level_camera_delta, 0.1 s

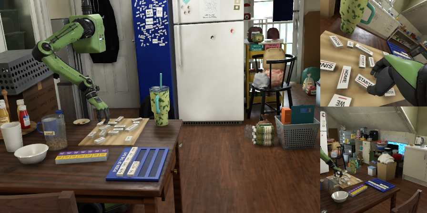R -362 590 1810, -6 100 1, 78 6 -62, 33, tips 15 23 124, 24 70 125, 7 71 125, -10 40 66. Base. Camera 653, -2 28 96, 100 7 0

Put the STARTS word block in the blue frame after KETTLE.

R503519506500500495500t500500500m500500500r500500501 B500500500
